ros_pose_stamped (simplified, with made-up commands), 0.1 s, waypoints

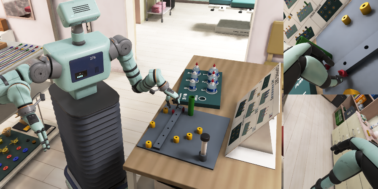R 428 -366 231, 0 0 -100, 100 0 0, 81, tips 13 -10 103, 18 89 104, 3 90 105. L 394 339 61, 3 3 -100, -81 -59 -4, 15, tips 13 -20 104, 13 -58 105, 5 -37 62. Base. Camera 1306 -507 925, -69 48 -53, 59 81 -3
right_pose: {position: {x: 0.4281, y: -0.3661, z: 0.2313}, orientation: {x: -0.707, y: -0.707, z: 0.000, w: 0.002}}
right_gripper: {position: 0.0806}
right_thumb: {thumb_x: 0.0126, thumb_y: -0.0103, thumb_z: 0.1033}
right_index: {index_x: 0.0178, index_y: 0.0890, index_z: 0.1043}
right_middle: {middle_x: 0.0034, middle_y: 0.0896, middle_z: 0.1053}
left_pose: {position: {x: 0.3940, y: 0.3393, z: 0.0606}, orientation: {x: -0.890, y: 0.455, z: -0.009, w: 0.020}}
left_gripper: {position: 0.0150}
left_thumb: {thumb_x: 0.0125, thumb_y: -0.0200, thumb_z: 0.1043}
left_index: {index_x: 0.0131, index_y: -0.0585, index_z: 0.1049}
left_middle: {middle_x: 0.0055, middle_y: -0.0368, middle_z: 0.0623}
base: {forward: 0.0000, left: 0.0000, turn_left: 0.000}

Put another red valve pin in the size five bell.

right_pose: {position: {x: 0.4282, y: -0.3660, z: 0.2313}, orientation: {x: -0.707, y: -0.707, z: 0.000, w: 0.002}}
left_pose: {position: {x: 0.3955, y: 0.3387, z: 0.0449}, orientation: {x: -0.890, y: 0.455, z: -0.011, w: 0.021}}
left_gripper: {position: 0.0142}
left_thumb: {thumb_x: 0.0126, thumb_y: -0.0199, thumb_z: 0.1043}
left_index: {index_x: 0.0131, index_y: -0.0586, index_z: 0.1048}
left_middle: {middle_x: 0.0055, middle_y: -0.0368, middle_z: 0.0624}
base: {forward: -0.0001, left: 0.0000, turn_left: 0.001}
